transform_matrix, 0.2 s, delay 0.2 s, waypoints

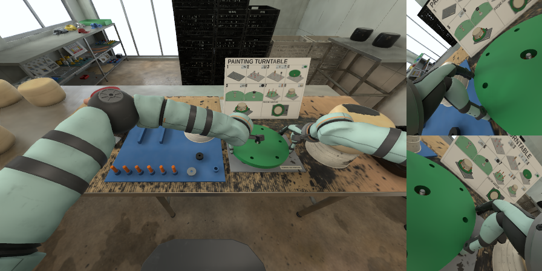R 505 -339 927, 1 10 -100, 100 -9 0, 81, tips 8 -8 102, 20 91 103, 5 90 106. L 506 -111 927, 1 -10 -100, -99 -10 0, 81, tips 10 11 101, 19 -80 106, 5 -89 105. Base. Head 0 40. Camera 147 -3 1362, 67 0 -74, 0 -100 0
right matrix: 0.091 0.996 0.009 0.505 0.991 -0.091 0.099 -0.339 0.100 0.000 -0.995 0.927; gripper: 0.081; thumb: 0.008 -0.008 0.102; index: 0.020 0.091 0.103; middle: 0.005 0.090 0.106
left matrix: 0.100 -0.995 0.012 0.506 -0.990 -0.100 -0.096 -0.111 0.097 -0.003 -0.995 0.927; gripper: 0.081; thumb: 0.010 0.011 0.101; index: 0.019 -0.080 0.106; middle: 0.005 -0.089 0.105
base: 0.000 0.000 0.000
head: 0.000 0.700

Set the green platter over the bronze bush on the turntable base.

right matrix: 0.096 0.995 0.009 0.504 0.990 -0.097 0.103 -0.336 0.103 -0.001 -0.995 0.919; thumb: 0.016 -0.007 0.103; index: 0.021 0.093 0.102
left matrix: 0.100 -0.995 0.013 0.506 -0.990 -0.101 -0.100 -0.114 0.100 -0.003 -0.995 0.919; gripper: 0.066; thumb: 0.017 0.006 0.103; index: 0.020 -0.074 0.107
head: -0.002 0.700
